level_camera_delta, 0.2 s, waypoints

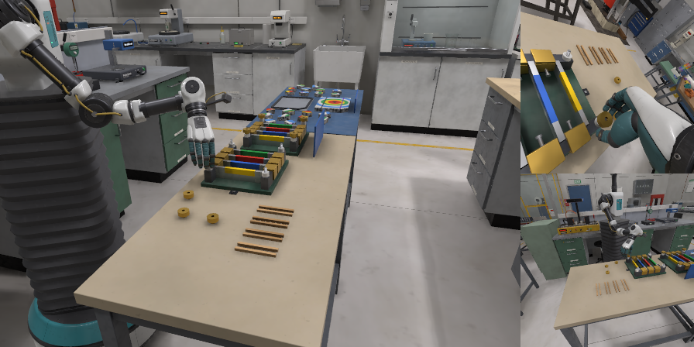R -168 448 1040, 0 100 0, 29 1 -96, 36, tips 15 21 125, 21 73 126, 4 71 125, -12 72 122, -28 74 109. Base. Camera 1381, -1 43 90, 100 1 0

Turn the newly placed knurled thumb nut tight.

R499500499501398499498t500500500i500499500m500499500r500500500l500500500 B500500500
